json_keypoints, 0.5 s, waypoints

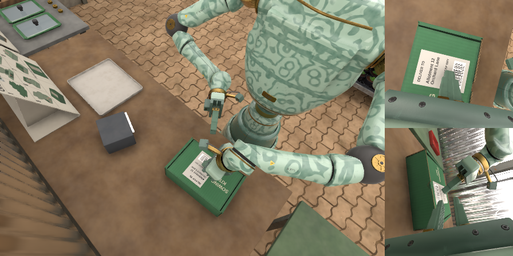R 408 -72 132, 83 54 -13, 15 2 99, 20. L 517 -12 101, 3 -41 -91, -100 -6 -1, 0. Base. Camera 776 90 773, -43 -29 -85, -65 75 7
{"right": {"points": [308.0, -136.8, 148.0, 405.0, -72.8, 112.2, 411.0, -72.1, 151.8]}, "left": {"points": [512.9, 37.4, 210.6, 506.6, -13.0, 101.4, 526.6, -11.7, 101.5]}, "base": [0.0, 0.0, 0.000]}

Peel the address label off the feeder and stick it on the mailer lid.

{"right": {"points": [307.5, -136.6, 148.0, 404.6, -72.6, 112.4, 410.5, -72.0, 152.0]}, "left": {"points": [490.1, 35.6, 196.3, 483.5, -14.9, 87.2, 503.5, -13.7, 87.3]}, "base": [-0.1, 0.0, 0.000]}
